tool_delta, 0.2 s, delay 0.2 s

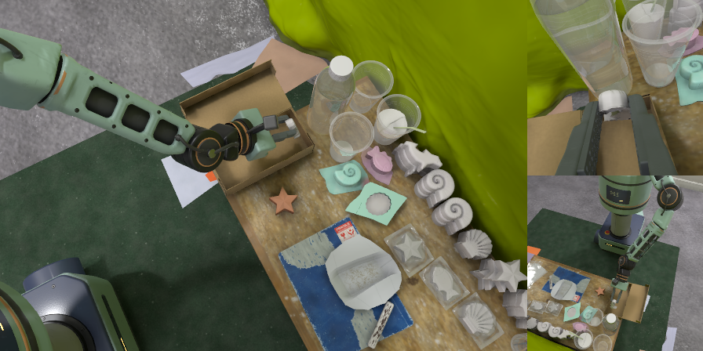R 59 779 345, 76 51 41, 43 8 -90, 23. Camera 903, 0 96 29, 100 0 0

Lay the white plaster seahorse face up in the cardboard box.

R500488501500501490497
